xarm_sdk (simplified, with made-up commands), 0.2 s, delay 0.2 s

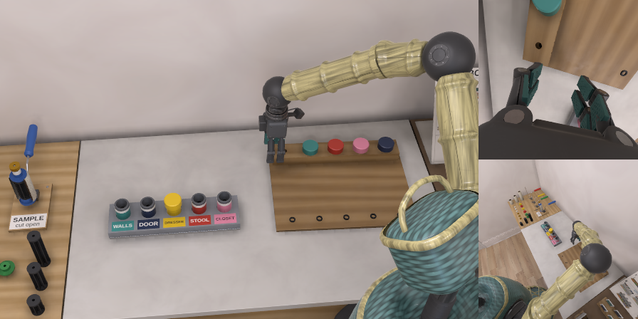R 794 -218 118, 1 1 -100, -85 53 0, 66. Base. Camera -207 633 1551, 54 -39 -75, -59 -81 0
arm.set_servo_cartesian([793.7, -218.1, 118.1, -179.9, 0.8, -122.2])
arm.set_gripper_position(498)
base.move(0.0, 0.0, 0.0)

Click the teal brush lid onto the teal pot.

arm.set_servo_cartesian([782.1, -311.7, 115.4, -180.3, 0.2, -122.6])
base.move(0.1, 0.0, 0.0)
